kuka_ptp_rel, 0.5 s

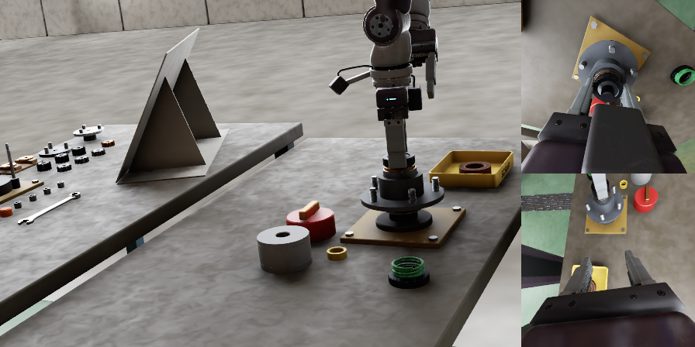R joints 5 23 40 99 63 45 25, 387 -77 190, -4 64 -77, 100 5 0, 60. L joints -6 23 40 103 0 14 -167, 378 157 129, 0 0 -100, -13 99 0, 50. Torso joints 778. Base. Camera 115 1550 520, 33 -90 -27, -94 -31 -12

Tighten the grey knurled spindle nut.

L: PTP_REL {A1 0.13, A2 0.02, A3 0.01, A4 -0.06, A5 -0.17, A6 -0.02, A7 0.29}
L: GRIP(62.5)
